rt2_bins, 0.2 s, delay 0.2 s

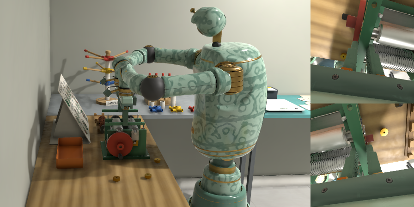R 483 -158 174, 0 0 -100, 10 -100 0, 17. L 463 50 174, 1 0 -100, 10 -100 0, 17. Base. Camera 503 1817 708, -9 -97 -25, -100 8 5

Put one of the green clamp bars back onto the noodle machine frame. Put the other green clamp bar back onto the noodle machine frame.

0 126 131 128 128 128 128 236 127 124 128 128 128 128 238 128 128 128
